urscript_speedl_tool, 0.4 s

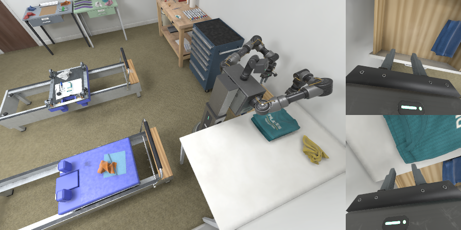R 1091 1107 886, 10 99 -13, -97 7 -22, 43. L 983 1170 1184, 6 99 -15, -93 1 -36, 43. Base. Camera 2081, -2 84 54, 100 2 0

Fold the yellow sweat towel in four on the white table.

speedl(in_tool([0.222, -0.021, 0.003, 0.04, -0.04, 0.31]), a=5) # right
rq_move(155) # right
speedl(in_tool([0.000, 0.000, 0.000, 0.00, 0.00, 0.00]), a=5) # left
rq_move(155) # left
set_base([0.000, 0.000, 0.000])
